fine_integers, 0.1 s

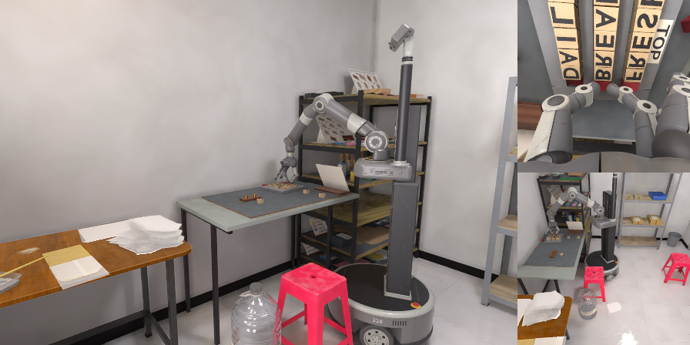R 632 -213 65, 1 0 -100, 91 -42 1, 11, tips 0 -18 175, 30 113 166, 0 15 178, -30 114 166. Base. Camera 27 1887 491, 37 -91 -17, -93 -37 -1
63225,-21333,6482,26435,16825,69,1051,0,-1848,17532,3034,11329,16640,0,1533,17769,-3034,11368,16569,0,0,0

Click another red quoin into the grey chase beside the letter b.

63134,-21370,6269,26421,16824,71,0,0,-1717,17583,3034,11199,16703,0,1047,17604,-3034,10967,16825,-16,0,2
